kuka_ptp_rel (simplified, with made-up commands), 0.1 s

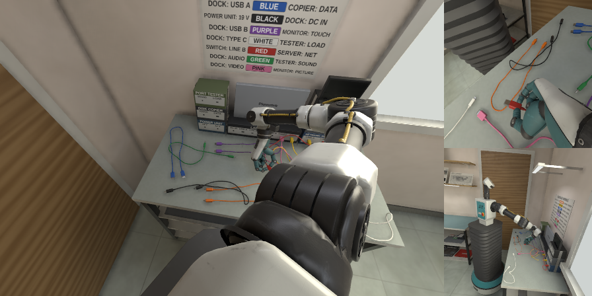R joints -28 78 88 107 -86 -53, 140 -506 862, -73 0 -68, 39 82 -42, 4, tips 18 33 106, 18 59 108, 6 45 62, -10 43 56, -22 42 51. Torso joints 396. Base. Head -50 50. Camera 45 -66 1493, 40 -49 -78, -77 -64 1

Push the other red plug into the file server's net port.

PTP_REL {A1 -0.42, A2 0.94, A3 0.67, A4 -0.67, A5 1.43, A6 5.84}
GRIP(0.0)
